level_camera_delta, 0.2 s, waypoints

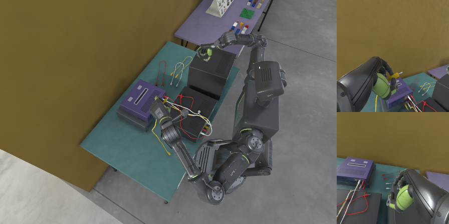R 218 977 987, -30 91 -30, -70 1 71, 11, tips 17 29 106, 17 66 108, 6 44 74, -10 40 66, -21 39 59. L -25 840 557, 17 64 75, 74 42 -52, 0, tips 19 -35 106, 19 -56 107, 7 -45 63, -10 -43 56, -22 -42 51. Base. Camera 1391, 0 86 51, 100 0 0

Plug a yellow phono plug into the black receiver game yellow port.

R500500500500500500501t500500500i500500500m500500500r500500500l500501499 L491496501498493498499t502484492i504516489m500500500r500501501l501501501 B500500500
